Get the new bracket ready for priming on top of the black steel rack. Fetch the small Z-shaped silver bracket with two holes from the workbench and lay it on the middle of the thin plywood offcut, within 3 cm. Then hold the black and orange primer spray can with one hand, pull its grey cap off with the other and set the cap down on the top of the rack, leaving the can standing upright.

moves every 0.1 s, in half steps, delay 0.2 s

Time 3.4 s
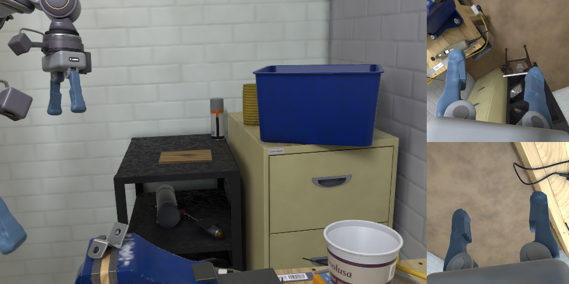C514 R446542334513599509597489478072e392479364 L434529430501598479427515567072e382480474

hold
R501500501
R507506502
R515514505503500500500e503500489
R527524511504502499500e502500479
R536530518506502497500e501500472
R547536530507502499500e502502468
R554536540509504497500e504502460
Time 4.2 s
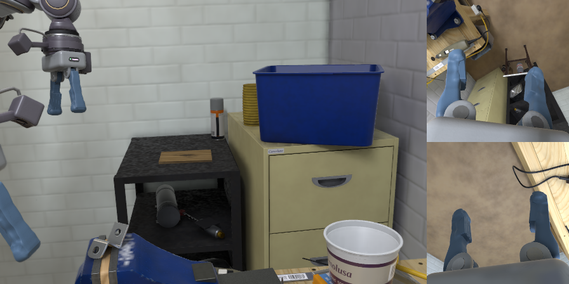C514 R449545336513599510597489477072e392480362 L434529430500598479427515567072e382480474

R559534554511506495500e503504453
R559524568513506493500e500504450
R557510581517506492500e499506446
R550490590519508491500e496506443
R541470596521510491500e493508440
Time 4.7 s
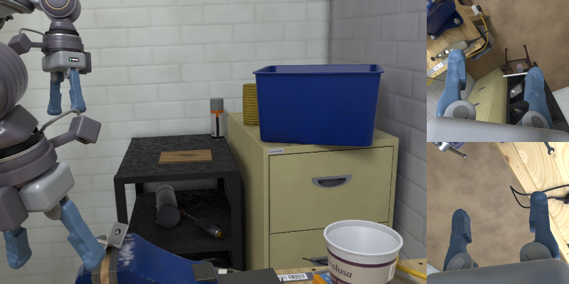C514 R461552346516597518596489473072e393481353 L434529430500598479427515567072e382480474

R529446597524512491500e489510439
R515424591526512492500e486510439
R498408579526512492500e485512440
R483396566527512494500e483514442
R469392549528512495500e480516444
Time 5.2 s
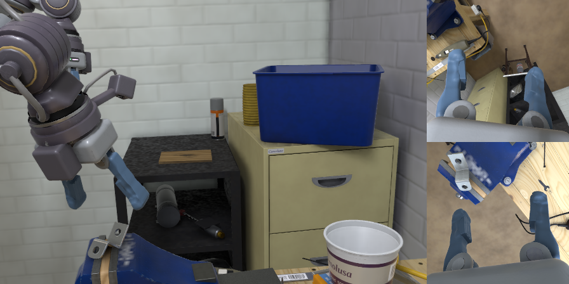C514 R468543366524592532593489464072e392483340 L434529430501598479427515567072e382480474

R458392534527512499500e482516449
R453400520525510501500e483516456
R449412510524508502500e485514461
R452426502520506503500e487514469
R459442498516504502500e491510476
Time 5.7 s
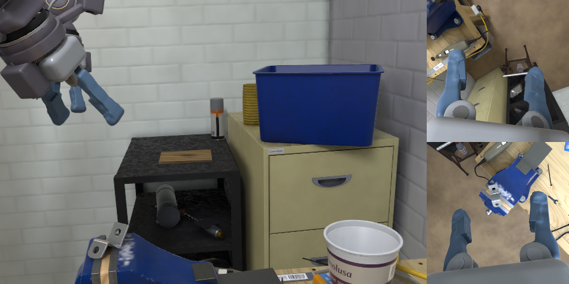C514 R461520375530583548589494454072e388486328 L434529430500598479427515567072e382480474

R470460498510502502500e493506484
R482478498
hold
R497498500501500501500
hold
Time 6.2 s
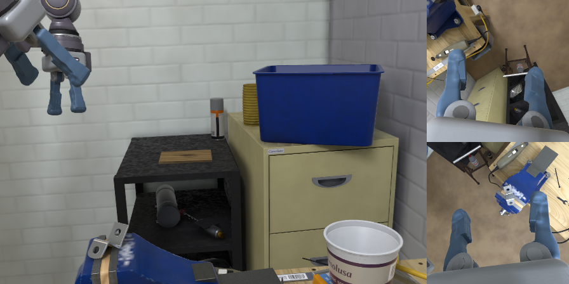C514 R453509375530578554588499452072e385488323 L434529430501598479427515567072e382480474

hold
R503514500500500500478 L500500500500496500500
R503530500 L501500501501492501500
R504560499 L504500502500482503500
R506586497 L506500503501474504500
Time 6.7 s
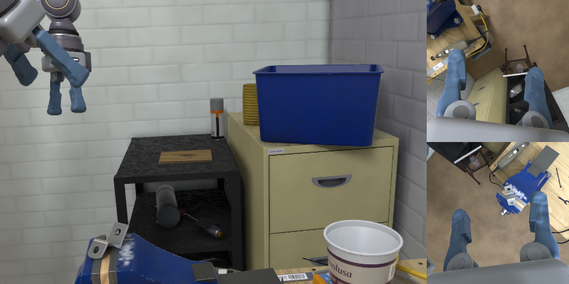C514 R453510375530578555588500452071e385488323 L434529430501598479426515566072e382480474

R509612497 L508502503501466504500
R509624497 L508502503501460504500
R509624497 L508502503500456506500
R506614497 L508502503500456506500
R504588496 L511502503500456506500
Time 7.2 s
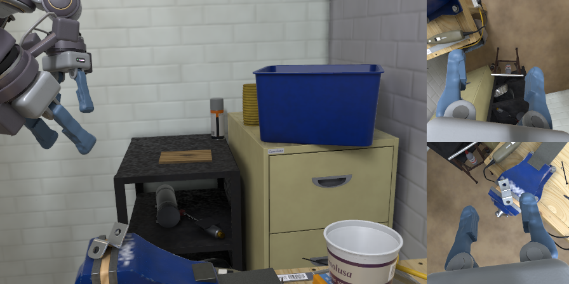C514 R455532375530578555588500452050e388497315 L436529431502598480413512547072e383480474

R503560497 L511504503500456506500
R501532499 L511504503498456504500
L508502503497456506500
L508502503497456506500
L510502504497456506500e503502500
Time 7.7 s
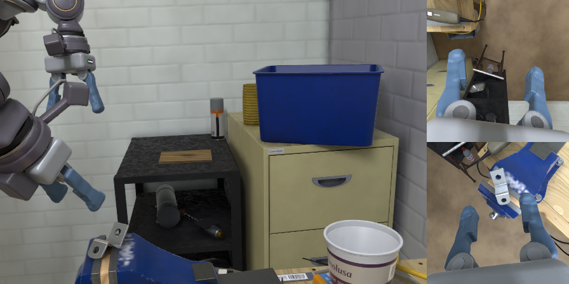C514 R456547374530578555588500452050e390505310 L438530431505598480401508515072e385482473

L510502504497458506500
L510502504497458506500
R500500500500498500500 L508502503497456506500
L510502502497456503500e501502504
L510502502497460503500e500500506
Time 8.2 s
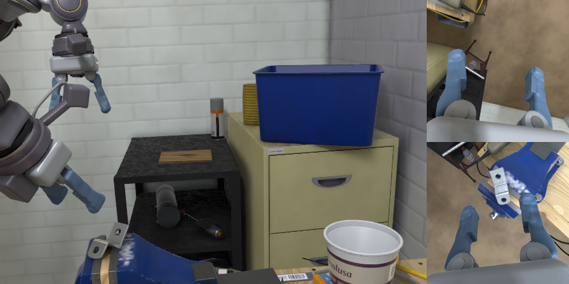C514 R456547374530578555588500452050e390505310 L440531432507598480402503482072e386483474

R500500500 L508502503497466503500
L506502503497474503500
L504502502499482501500
hold
L500500500500496500500
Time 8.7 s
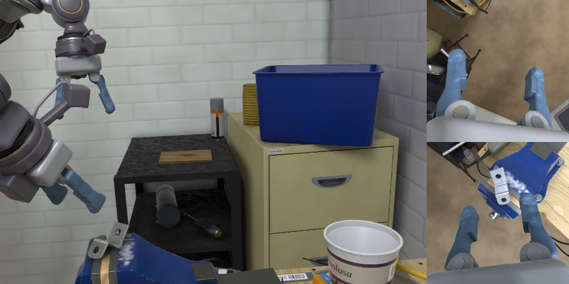C514 R456547374530578555588500453050e390505310 L442531433510598480410500457072e387483475

L500500500
hold
hold
R503508503500500500496
R504518507
R508536514
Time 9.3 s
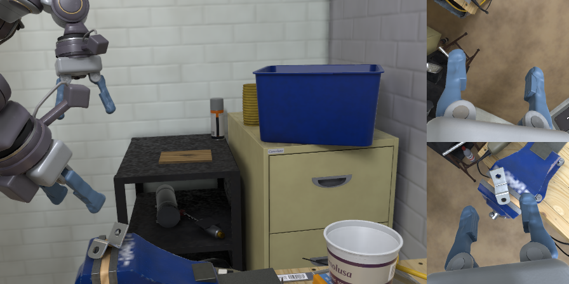C514 R456547374530578555588500453050e390505310 L442531433510598480411500454072e387483475

R511552520
R515562524
R515562527
R513554526
R512546522
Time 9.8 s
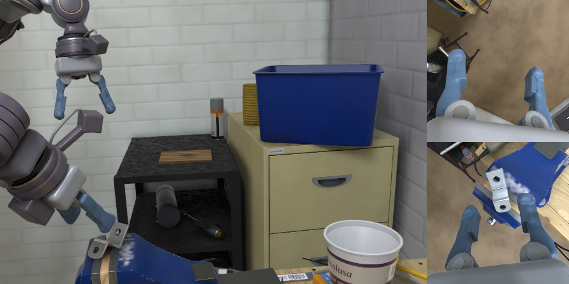C514 R458557378529578555588500453046e394507312 L442531433510598481411500454072e387483475

R509536516
R507528513
hold
hold
hold
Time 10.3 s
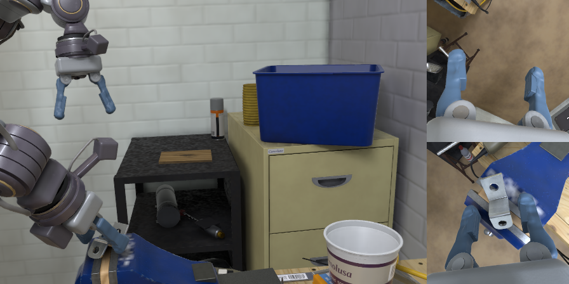C514 R461566382529578555588500453046e399510314 L442531433510598481411500454072e387483475

R500500500500500500460
R500500500500500500460
R500500500500500500460
hold
R500500500500500500461
hold
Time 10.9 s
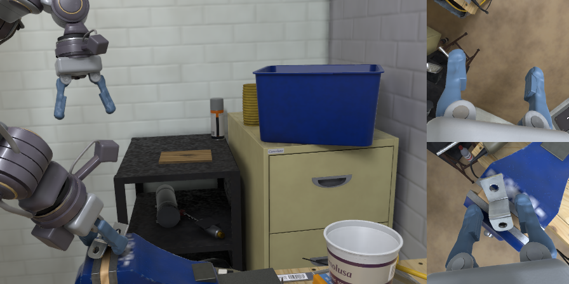C514 R461566382530578555588500453035e399510314 L442531433510598480411500454072e387483475

hold
hold
R500498500
R500490500
R500478500
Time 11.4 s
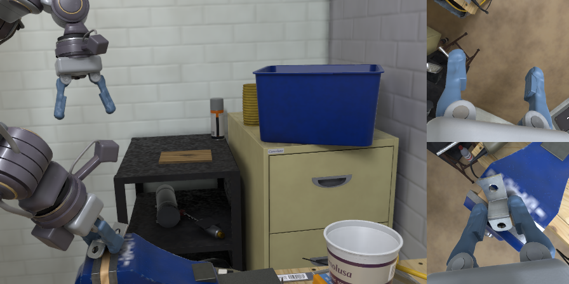C514 R461566382530578555588500453024e399510314 L442531433510598480411500454072e387483475

R499458496
R496438493
R493426487
R492424483
R492440486
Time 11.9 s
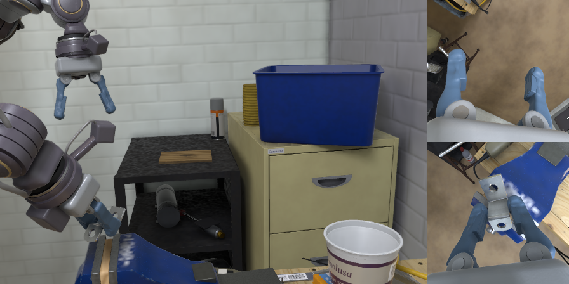C514 R460558382530578555588500452024e397507314 L442531433510598480411500454072e387483475

R495458489
R497478494
hold
hold
hold
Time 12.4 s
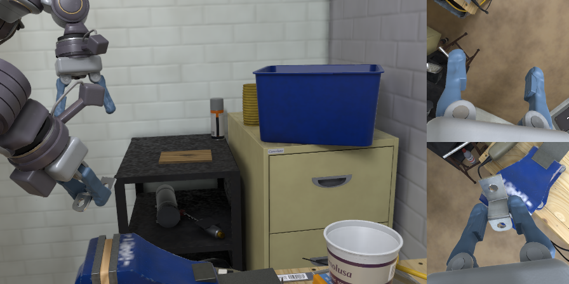C514 R459547379530578555588500453024e394503314 L442531433510598480411500454072e387483475

hold
B501502501
B503507503
B506512505
B509517506
B511522508
B513527510
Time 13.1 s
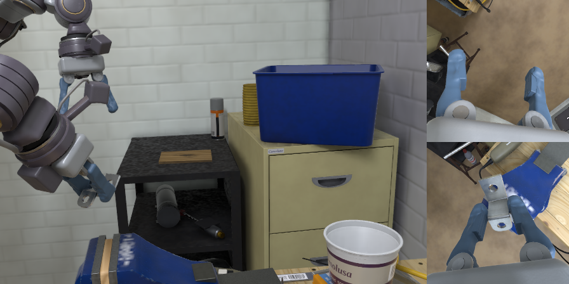C514 R460547383529578555588500453024e395503317 L443531436510598481412500453072e388483478

B515531512
B517535514
B519539516
B521543517
B523547518
